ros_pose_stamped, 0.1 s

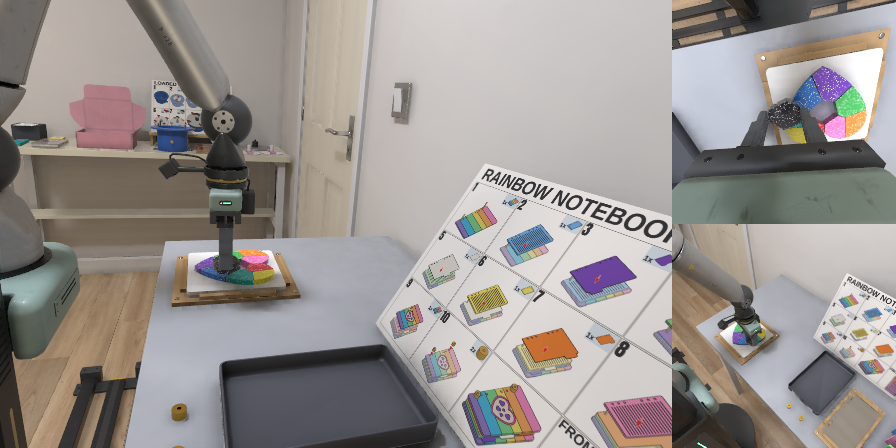R 6 -351 72, -1 0 -100, 100 -7 -1, 46. Base. Camera -684 -317 349, 91 -29 -29, -28 -96 8
pose: {position: {x: 0.0061, y: -0.3509, z: 0.0723}, orientation: {x: -0.731, y: -0.682, z: 0.002, w: 0.003}}
gripper: {position: 0.0460}
base: {forward: 0.0000, left: 0.0000, turn_left: 0.000}

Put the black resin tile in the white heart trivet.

pose: {position: {x: 0.0479, y: -0.3664, z: 0.0686}, orientation: {x: -0.655, y: -0.755, z: -0.001, w: -0.001}}
gripper: {position: 0.0401}
base: {forward: -0.0001, left: 0.0000, turn_left: 0.000}
